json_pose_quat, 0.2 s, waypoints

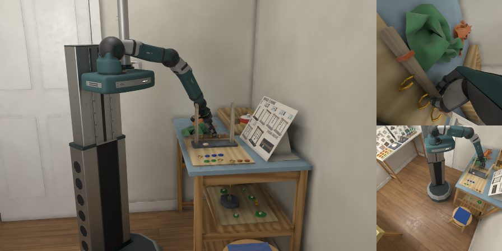R 167 662 31, 52 11 -85, -56 79 -24, 12, tips 15 33 124, 21 60 125, 4 61 125. Base. Camera 1301 -949 648, -62 74 -27, 77 64 0
{"arm": {"position": [0.167, 0.662, 0.031], "rotation": [0.272, -0.320, 0.907, -0.035], "gripper": 0.012, "thumb": [0.015, 0.033, 0.124], "index": [0.021, 0.060, 0.125], "middle": [0.004, 0.061, 0.125]}, "base": [0.000, 0.000, 0.000]}

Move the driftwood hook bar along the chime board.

{"arm": {"position": [0.167, 0.661, 0.052], "rotation": [0.268, -0.322, 0.907, -0.040], "gripper": 0.000, "thumb": [0.017, 0.048, 0.119], "index": [0.020, 0.051, 0.121], "middle": [0.004, 0.056, 0.123]}}
